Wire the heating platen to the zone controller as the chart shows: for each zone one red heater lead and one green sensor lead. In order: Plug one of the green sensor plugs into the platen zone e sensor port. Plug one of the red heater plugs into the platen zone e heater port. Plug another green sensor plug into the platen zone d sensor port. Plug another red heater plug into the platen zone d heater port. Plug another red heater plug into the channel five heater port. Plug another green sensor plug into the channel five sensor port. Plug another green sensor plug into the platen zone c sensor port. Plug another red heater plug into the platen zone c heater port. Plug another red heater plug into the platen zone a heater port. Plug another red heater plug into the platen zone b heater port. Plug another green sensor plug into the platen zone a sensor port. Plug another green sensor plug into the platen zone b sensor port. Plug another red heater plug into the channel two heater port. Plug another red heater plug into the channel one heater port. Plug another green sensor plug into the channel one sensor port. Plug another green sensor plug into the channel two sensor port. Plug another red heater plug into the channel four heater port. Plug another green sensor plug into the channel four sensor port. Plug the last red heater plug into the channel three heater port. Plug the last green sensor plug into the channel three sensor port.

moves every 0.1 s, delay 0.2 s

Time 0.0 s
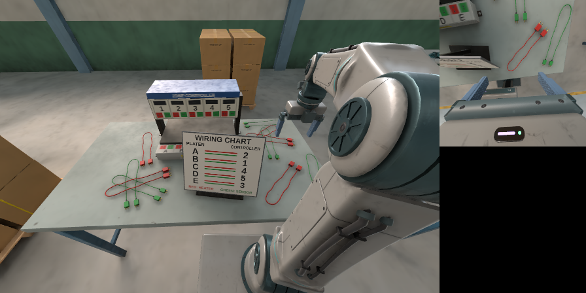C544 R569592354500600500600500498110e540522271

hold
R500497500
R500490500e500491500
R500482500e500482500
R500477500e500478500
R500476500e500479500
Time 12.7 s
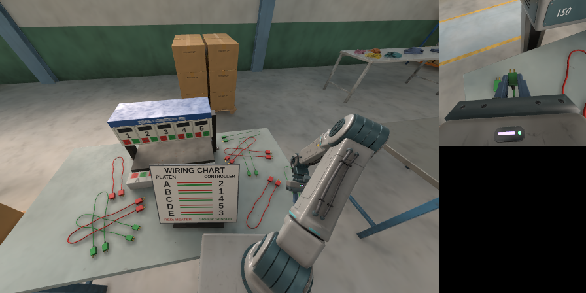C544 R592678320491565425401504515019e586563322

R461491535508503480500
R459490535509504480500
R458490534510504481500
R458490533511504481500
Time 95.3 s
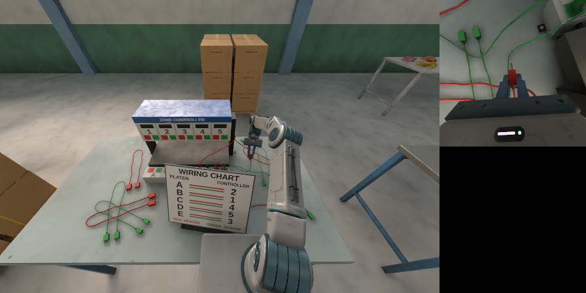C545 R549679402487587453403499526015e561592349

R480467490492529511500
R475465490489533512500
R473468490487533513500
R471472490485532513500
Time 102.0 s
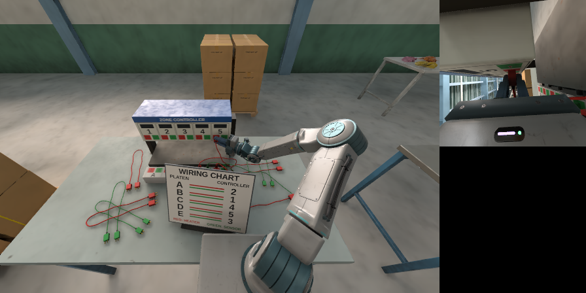C544 R493636398413500549500600499015e589573328

hold
R501500500500500500510
hold
hold
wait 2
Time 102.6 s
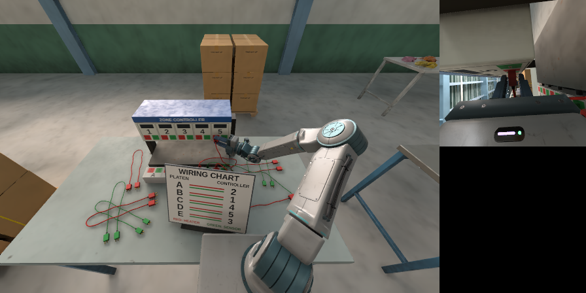C544 R493636398413500549500600499025e589573328

R503498499500501500500
R509497496
R519495491
R530493489501500500500
R541499497506500491500
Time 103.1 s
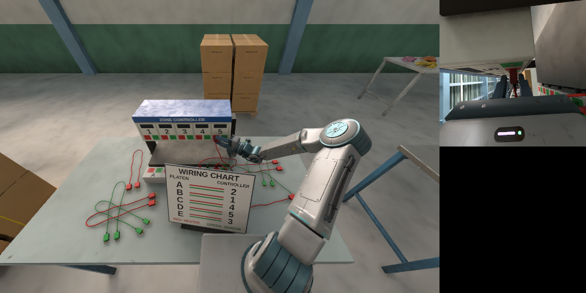C545 R498635396413500550500600499025e591571325

R551510509511500480503
R552522523511499471500
R548533533508500466504
R541538542505501464500
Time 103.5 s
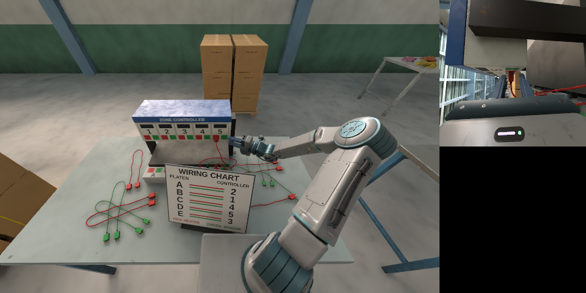C544 R518639400415517550526596512028e592563318

R535539548503502463503
R530539552502503463500
R528538553501504463500
R526537550501505463500
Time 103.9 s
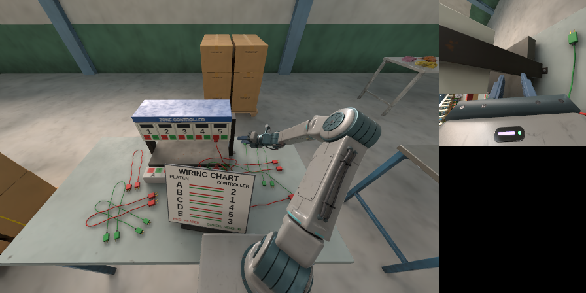C544 R535656419436555553572568516035e580562326

R525534546502506464500
R521530538502505467500
R516526529502503472500
R509519519502502479500
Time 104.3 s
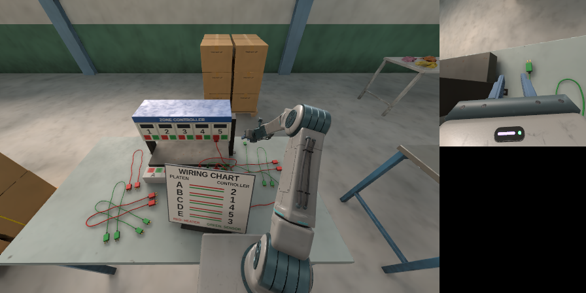C545 R546671439475578557597523511035e557567339

R505512510501502486500
R502506504
R500503501500501498500
hold
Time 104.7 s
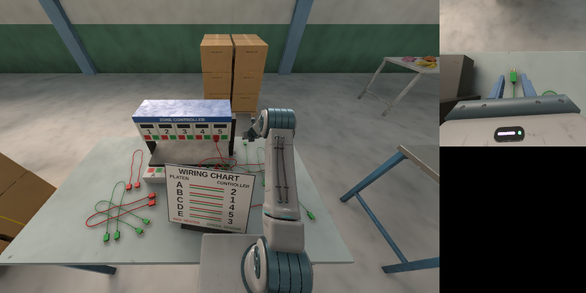C545 R550676445494581559600501510035e545571344

hold
hold
R500500500
hold
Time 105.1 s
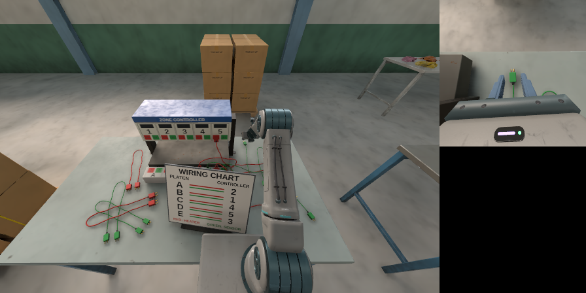C545 R549676445494581559600501509035e544571344

R500504501
R499509502
R499515504500501500500
R499519505
R499518505500501500500
R499515504
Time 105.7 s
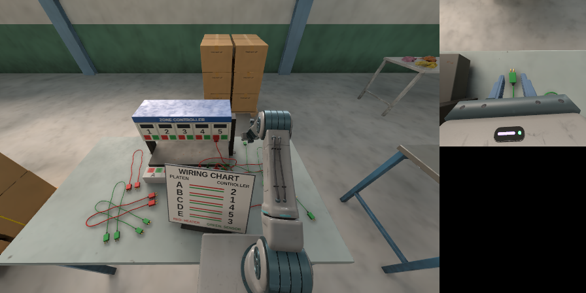C544 R549681446495581559600501508035e544576347

R499511503
R499511501500501500500
R500510501
R499509500
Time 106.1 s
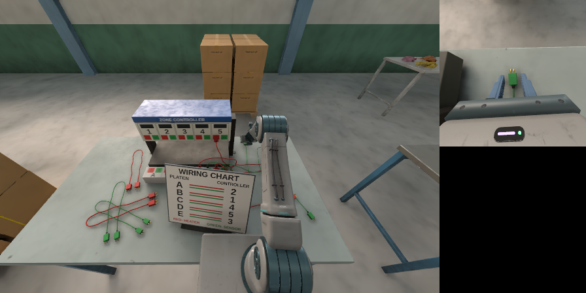C545 R549687448495581559600500507035e544581349

R500506500
R501504500
R500503500
hold
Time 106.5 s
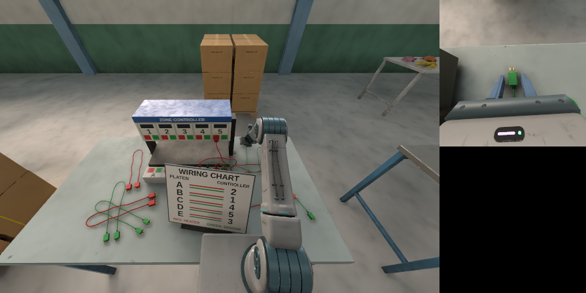C544 R549691448496581559600501506035e545583350

hold
R500502500500500500465
hold
hold
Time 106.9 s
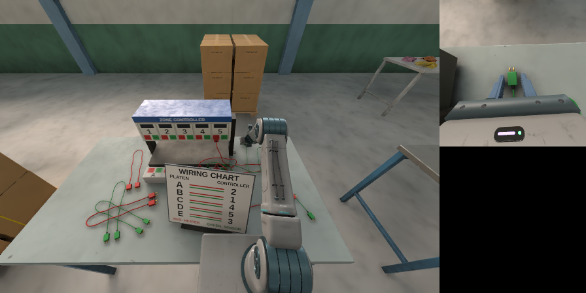C544 R549691448496581559600500506019e545583350

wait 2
R499499500
R499495500
R499487500
R500480499
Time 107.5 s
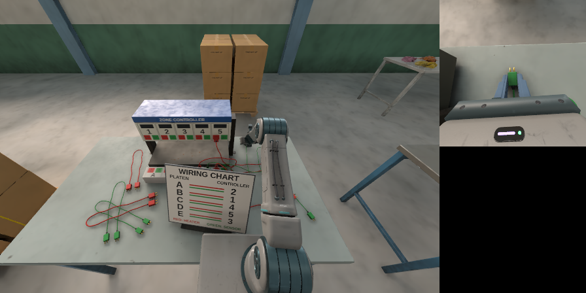C545 R549691448496581559600500506019e545582349

R500478500
R500480500
R501486500
hold
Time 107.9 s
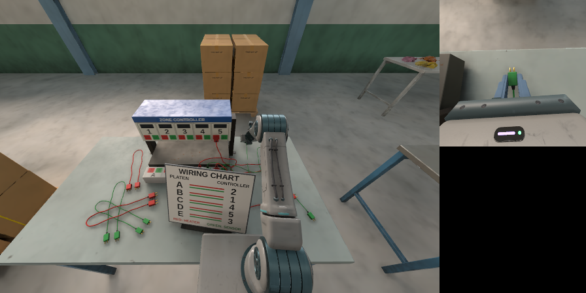C544 R549682448496581559600500506019e542577347

hold
hold
hold
R498493494499500500500
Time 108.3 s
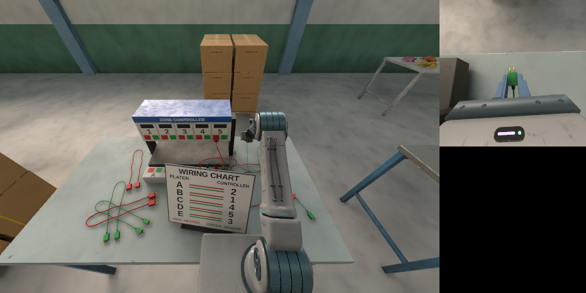C545 R549680448496581559600500506019e541576347

R495484486497501501500
R492473476496502502500
R489466468495503502500e475463477
R488463463494504502500e470462473
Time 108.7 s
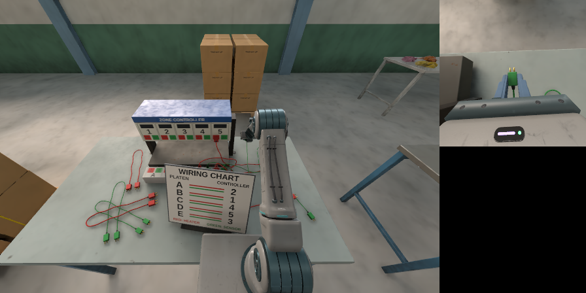C545 R547674442496582556600502505019e538568343

R485464461493504502500
R485467458493504502500
R484469457494504501500
R482471457495503500500
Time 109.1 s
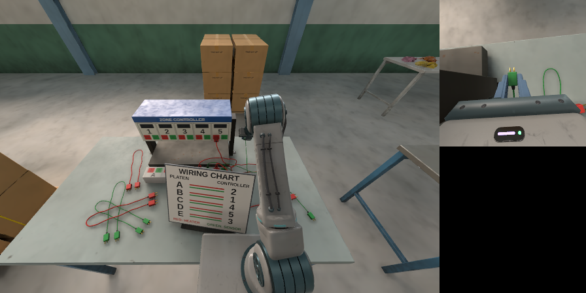C545 R541658425496587549600505499019e527552330

R480473457496503500500
R478475457498503500500
R474477458499502499500
R469479461501500498500
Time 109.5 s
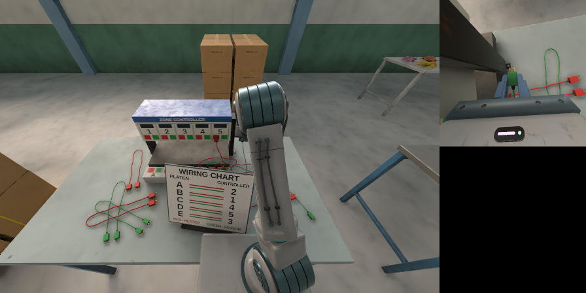C545 R532646406498589546600506494019e519539313

R464481465503498498500
R460484470506497498500
R459486476508496497500
R468491487508497497500
